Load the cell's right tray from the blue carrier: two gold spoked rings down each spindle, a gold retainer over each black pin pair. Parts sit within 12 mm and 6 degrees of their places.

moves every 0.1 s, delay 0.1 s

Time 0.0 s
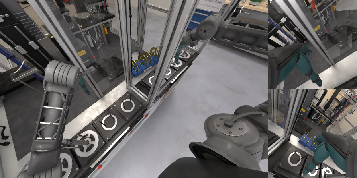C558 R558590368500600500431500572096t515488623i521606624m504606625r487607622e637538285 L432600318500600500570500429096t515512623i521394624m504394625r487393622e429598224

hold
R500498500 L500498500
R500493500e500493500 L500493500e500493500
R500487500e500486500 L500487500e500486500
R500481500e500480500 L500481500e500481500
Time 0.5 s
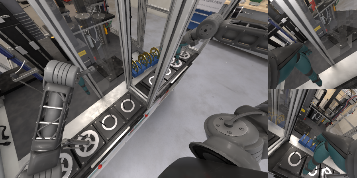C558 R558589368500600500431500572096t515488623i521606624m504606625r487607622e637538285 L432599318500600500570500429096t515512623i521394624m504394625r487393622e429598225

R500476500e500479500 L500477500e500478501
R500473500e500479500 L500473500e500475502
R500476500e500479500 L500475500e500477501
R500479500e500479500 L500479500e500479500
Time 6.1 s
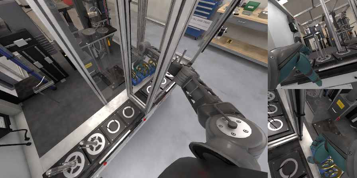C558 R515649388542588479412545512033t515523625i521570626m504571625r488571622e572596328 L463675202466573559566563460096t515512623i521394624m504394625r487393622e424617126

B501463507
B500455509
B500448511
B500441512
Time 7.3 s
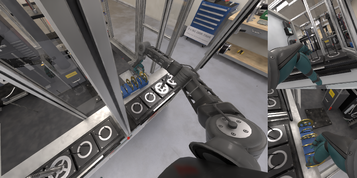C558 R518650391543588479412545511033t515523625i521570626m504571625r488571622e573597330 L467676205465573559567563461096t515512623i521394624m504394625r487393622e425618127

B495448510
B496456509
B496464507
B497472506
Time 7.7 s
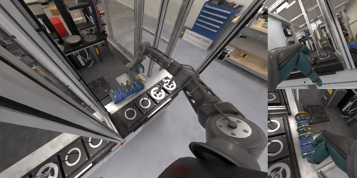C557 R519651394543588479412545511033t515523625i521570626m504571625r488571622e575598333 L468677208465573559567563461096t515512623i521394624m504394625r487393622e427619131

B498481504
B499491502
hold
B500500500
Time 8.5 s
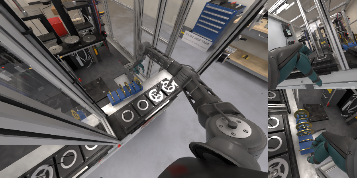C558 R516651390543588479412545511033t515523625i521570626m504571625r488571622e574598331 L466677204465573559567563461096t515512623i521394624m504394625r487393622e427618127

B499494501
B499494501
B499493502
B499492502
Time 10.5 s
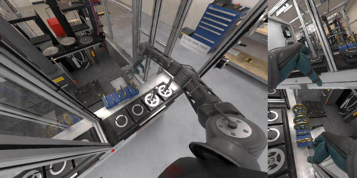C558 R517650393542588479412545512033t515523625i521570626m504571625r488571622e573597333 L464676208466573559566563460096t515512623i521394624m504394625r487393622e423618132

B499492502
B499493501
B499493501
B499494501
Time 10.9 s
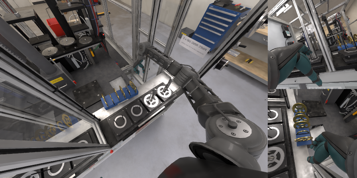C557 R517648390542588479412545512033t515523625i521570626m504571625r488571622e574595330 L464674205466573559566563460096t515512623i521394624m504394625r487393622e425616128

B499495501
B500496501
B500497501
B499498501
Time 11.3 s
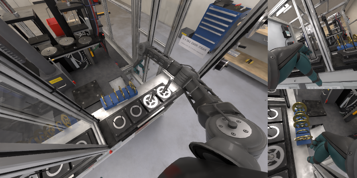C558 R517650390542588479412545512033t515523625i521570626m504571625r488571622e574597330 L464676204466573559566563460096t515512623i521394624m504394625r487393622e425618128

hold
hold
hold
hold
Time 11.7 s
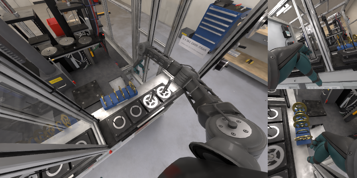C558 R517650390542588479412545512033t515523625i521570626m504571625r488571622e574597330 L464676204466573559566563460096t515512623i521394624m504394625r487393622e425618128

hold
hold
hold
hold
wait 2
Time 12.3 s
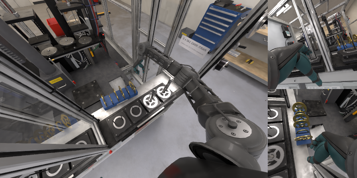C558 R517650390542588479412545512033t515523625i521570626m504571625r488571622e574597330 L464676204466573559566563460096t515512623i521394624m504394625r487393622e425618128

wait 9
R498500499
R489500491498496501500
R477500482497492503500
R465500475496489505500
R458500471496486506500
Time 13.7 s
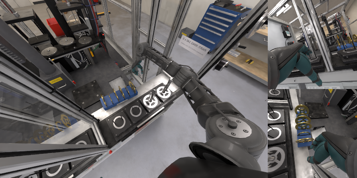C558 R512650386542588479410544506033t515523625i521570626m504571625r488571622e572598330 L464676204466573559566563460096t515512623i521394624m504394625r487393622e425618128

R454499468498485506500
R452499466499486507500
R452500466501487508500
R453499466503488509500
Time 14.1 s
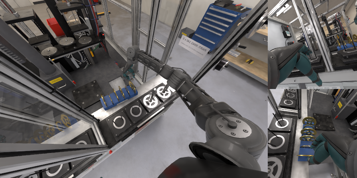C558 R492650373537592485408535485033t515523625i521570626m504571625r488571622e564602329 L464676204466573559566563460096t515512623i521394624m504394625r487393622e425618128

R453499466504489510500e487508495
R453500466504490510500e486507495
R452501466505490511500
R452502466506490512500
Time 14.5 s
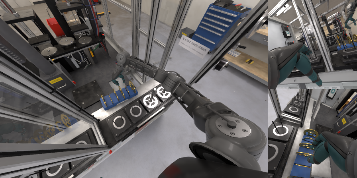C558 R471650358526596495407524471033t515523625i521570626m504571625r488571622e557606327 L464676204466573559566563460096t515512623i521394624m504394625r487393622e425618128

R453503466506491512500
R454505466505492512500
R455511467505492512500
R457517470506492512500
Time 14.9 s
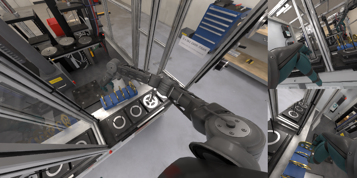C558 R450652344509599506409511459033t515523625i521570626m504571625r488571622e549611323 L464676204466573559566563460096t515512623i521394624m504394625r487393622e425618128

R468524480505494510500
R481528490503496507500
R491521497502498504500
R496510499501499502500
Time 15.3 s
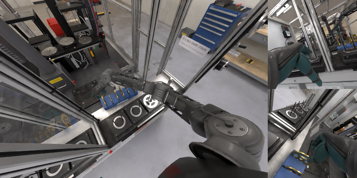C558 R435661336494599513413501451033t515523625i521570626m504571625r488571622e543616317 L464676204466573559566563460096t515512623i521394624m504394625r487393622e425618128

R499503500
hold
R500500500
hold
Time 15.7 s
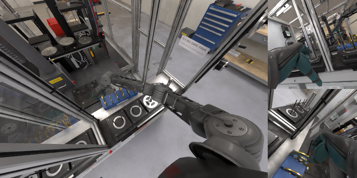C558 R434664335492599514413500450033t515523625i521570626m504571625r488571622e542617316 L464676204466573559566563460096t515512623i521394624m504394625r487393622e425618128

hold
R498499499 B500498500
R496500497 B500496500
R494500496 B499493500
R492500495 B498490500
R491500493 B498488500
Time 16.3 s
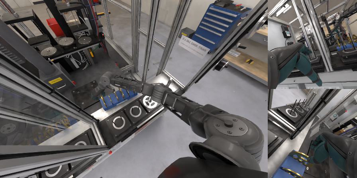C558 R431665334492599514413500450033t515523625i521570626m504571625r488571622e539618315 L463677204466573559566563460096t515512623i521394624m504394625r487393622e424620128

R490500493 B498487500
R488500492 B497486500
R488500491 B497486500
R489500491 B498486500
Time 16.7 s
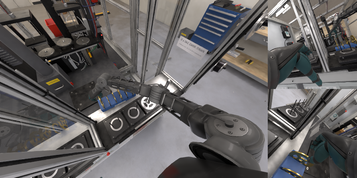C557 R429663332492599514413500450033t515523625i521570626m504571625r488571622e538615315 L466675205465573559566563460096t515512623i521394624m504394625r487393622e427617129

R489499493 B498487500
R490500494 B498489500
R493501494 B499491500
R494500496 B499493500
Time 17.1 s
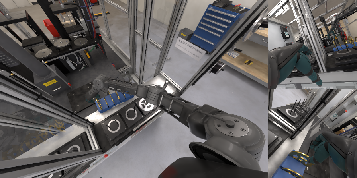C558 R422665327492599514414500450033t515523625i521570626m504571625r488571622e531617312 L464677204465573559567563461096t515512623i521394624m504394625r487393622e425619128

hold
hold
R499500499
hold
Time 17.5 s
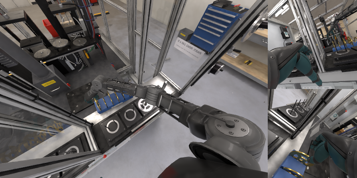C558 R420667330492599514414500450033t515523625i521570626m504571625r488571622e529618316 L463679208465573559567563461096t515512623i521394624m504394625r487393622e425621132

hold
R499510503t500505500i500495500m500496501r500495500
R497520506t500506500i500494500
R497523506i500494500m500495500r500495500
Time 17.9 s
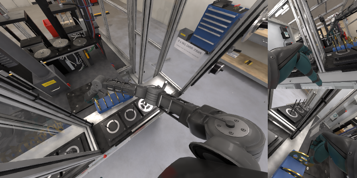C558 R419668331492599514414500450031t515524625i521570626m504570625r488570622e528618316 L463679208465573559567563461096t515512623i521394624m504394625r487393622e425621132

R498520504t500505500i500494500m500494500r500495500
R499514502t500504500i500494500m500494500r500495500
R500510501t500504500i500494500m500495500r500495500
Rt500505500i500494500m500494500r500494500
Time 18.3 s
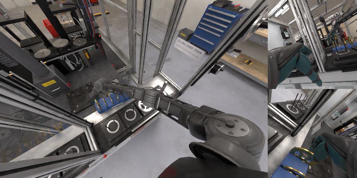C558 R418676333492599514414500450017t515531625i521562626m504563626r488563622e526619313 L463679208465573559567563461096t515512623i521394624m504394625r487393622e425621132

Rt500505500i500494500m500494500r500495500
Rt500505500i500494500m500494500r500494500
Rt500505500i500494500m500494500r500494500
Rt500505500i500497500m500494500r500494500
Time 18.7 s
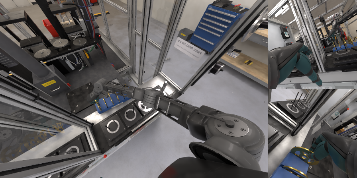C558 R418678333492599514414500450005t515536625i521555626m504556626r488557622e525619313 L463679208465573559567563461096t515512623i521394624m504394625r487393622e425621132

Rt501512496i499492497m500497498r500493500
Rt502524489i499486493m500495496
Rt504533483i498481490m501493494r501494497
Rr501493497
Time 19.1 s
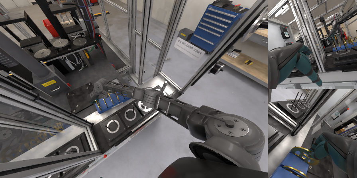C558 R418677333492599514414500450000t515537625i521552626m504553625r487552623e525619313 L463679208465573559567563461096t515512623i521394624m504394625r487393622e425621132

Rt504532484i497481491m501492496
R500500500r501494497
Rr502493497
hold
R500496500e500496500 L500496500e500496500
R500490500e500489500 L500490500e500490500
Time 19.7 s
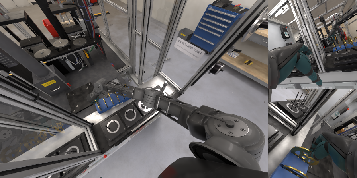C558 R418678333492599514414500449000t516538624i522552626m505552625r487551623e525619313 L463679208465573559567563461096t515512623i521394624m504394625r487393622e425621132

R499481500e500482500 L500483500e500483500
R499474501e500478501 L500477501e500478499
R499468501e501476503 L500472501e499476498
R499471500e501477502 L500475500e499477499
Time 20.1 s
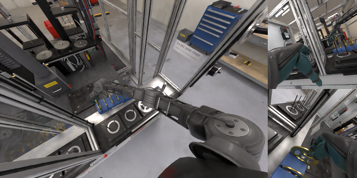C558 R421674329492599514413500450000t516538624i522552626m505552625r488551623e527616308 L465675204466573559566563460096t515512623i521394624m504394625r487393622e425617128

R499475500i497479490m500493497e501478501 L499478500e499478500
R500478500e500479500 L499480500e500479500
R500479500e500479500 L500480500e500480500
R500479500e500479500 L500480500e500480500
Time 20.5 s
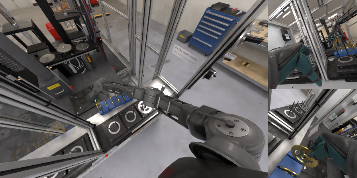C558 R418671328492599514414500450000t517539624i521553626m505552625r488548621e526614309 L464672203465573559567563461096t515512623i521394624m504394625r487393622e425615127

R500478501e500479500 L500479500e500479500
R499478501e500479500 L499479501e500479500
R499479500e500479500 L500480501e500480500
R500481500e499480499 L500483500e501481501
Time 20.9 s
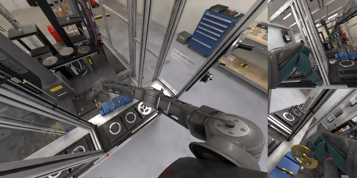C558 R418674328492599514413500451000t517539624i521554626m505552625r488547621e525617307 L462675203466573559566563460096t515512623i521394624m504394625r487393622e422618127

R500487500t501531484i498477489r500498499e499483499 L500489500e501485502
hold
hold
hold
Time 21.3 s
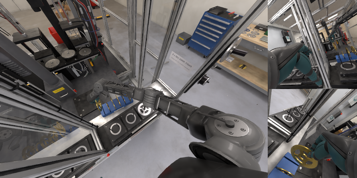C558 R424673333492599514413500451000t516539624i521553626m505552625r488547621e531614311 L468674208466573559566563460096t515512623i521394624m504394625r487393622e429616132

hold
hold
R511491500502493496500
R522486499504485491500
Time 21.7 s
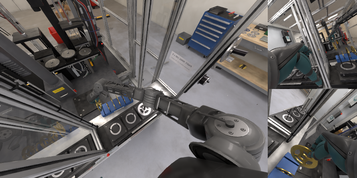C558 R424673333492599514413500451000t516539624i521553626m505552625r488547621e531614312 L468674208466573559566563460096t515512623i521394624m504394625r487393622e428616132

R531485500506480488500
R537488499508478486500
R541489498511477486500
R543490497513477486500
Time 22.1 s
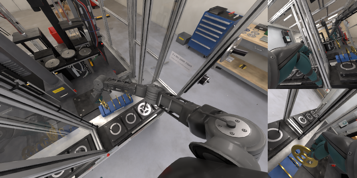C558 R437668332503598522431518430000t516539624i521553626m505552625r488547621e535611317 L468674208466573559566563460096t515512623i521394624m504394625r487393622e428616132

R544490497515477487500
R545491497516478487500
R547492497518479488500
R547492496519479490500
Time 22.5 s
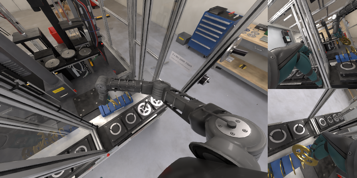C558 R456664332510589544462544419000t516539624i521553626m505552625r488547621e545609323 L468674208466573559566563460096t515512623i521394624m504394625r487393622e428616132

R549493495520480492500t500531485
R550494495521481493500
R551496494522481495500
R551497494523482497500
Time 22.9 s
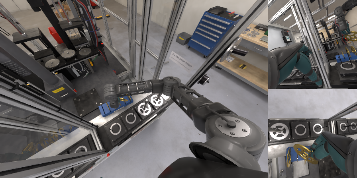C558 R476660331502571570492570429000t516538624i521553626m505552625r488547621e561607328 L468674208466573559566563460096t515512623i521394624m504394625r487393622e428616132

R552498493524483498500
R552499492525483500500
R552501492525484502500
R553502493525485504500t501533483m500495497r500499500
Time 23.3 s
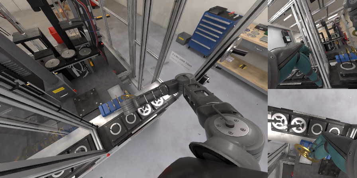C558 R498659328482543588510590458000t516538624i521553626m505551625r488547621e581603330 L468674208466573559566563460096t515512623i521394624m504394625r487393622e428616132

R553504494525485505500
R553506494525485507500t500532484e548484488 L500500500
R552508495524486508500e541483487
R550509496524487509500
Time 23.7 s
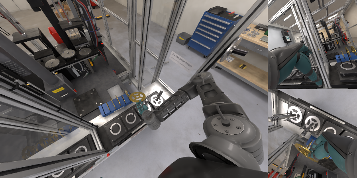C558 R520660326459508591509599495000t516538625i521553626m504552625r487547621e603597326 L468674208466573559566563460096t515512623i521394624m504394625r487393622e428616132

R544511497521489509500
R536513497517491508500
R522509499510495505500
R510503499504498502500
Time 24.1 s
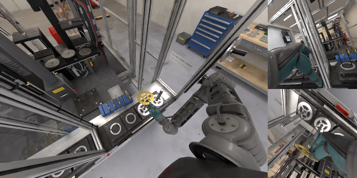C558 R539664323446477581496597524000t516537625i521553626m504552625r487547621e614593320 L468674208466573559566563460096t515512623i521394624m504394625r487393622e428616132

R502500501502500501500
hold
R499499501501500501500
hold
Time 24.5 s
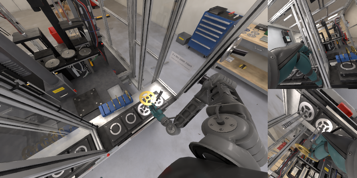C558 R542665323445474579494596527000t516537625i521553626m504552625r487547621e615594320 L468674208466573559566563460096t515512623i521394624m504394625r487393622e428616132

R500499500
R499503499503500501500
R499508497505500501500
R498510496505500501500
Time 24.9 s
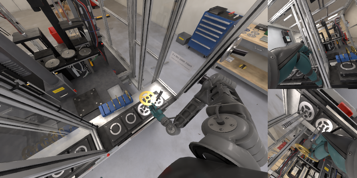C558 R542666323445473579493596528000t516537625i521553626m504552625r487548621e614595320 L468674208466573559566563460096t515512623i521394624m504394625r487393622e428616132

R498511496505500502500
R499513498m500495498
R500516499
R501523500
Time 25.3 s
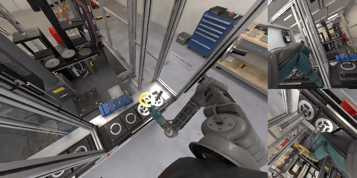C558 R541671321445467577491594534000t516537625i521553626m504552625r487547621e610602319 L468674208466573559566563460096t515512623i521394624m504394625r487393622e428616132

R500531501e485518498
R500539501500498500500e482522496
R501545501500497500500
R502549501500497500500
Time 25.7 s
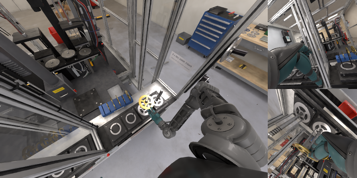C558 R541684321444467576491594534000t516538625i521553626m504552625r487548621e604610318 L468674208466573559566563460096t515512623i521394624m504394625r487393622e429616132

R501548501500498500500
R500541501497499499500
R501532500494500497500
R501520501490500494500
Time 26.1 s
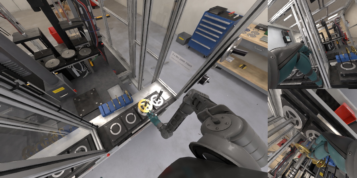C558 R542704321441469575490594532000t516537625i521553626m504552625r487548621e598621312 L468674208466573559566563460096t515512623i521394624m504394625r487393622e429616132

R500511501486500493500e503487511
R500507502485500493500
R499507501485499493500
R499507500485499493500
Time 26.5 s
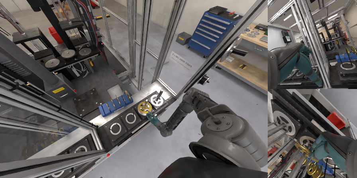C558 R542712322440489579500599513000t516537625i521553626m504552625r487548621e598618315 L468674208466573559566563460096t515512623i521394624m504394625r487393622e428616132

R500506501485500493500
R500506500485500493500
R499507501486499493500t501533483m500496498
R499504501491499496500
